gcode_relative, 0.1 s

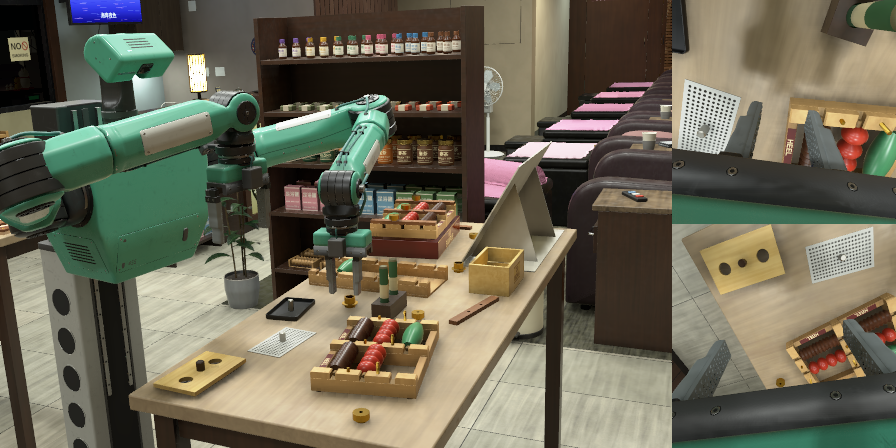R 489 -110 271, 0 0 -100, 0 100 0, 110. L 535 132 94, 1 -1 -100, 96 27 0, 42. Base. Camera 1425 -1106 608, -57 78 -24, 81 58 -5

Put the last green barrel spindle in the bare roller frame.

T1 G91 G1 X0.0 Y0.4 Z0.0
T2 G91 G1 X-12.7 Y19.4 Z-0.2 A0.0 B0.1 C-0.3 S41.9
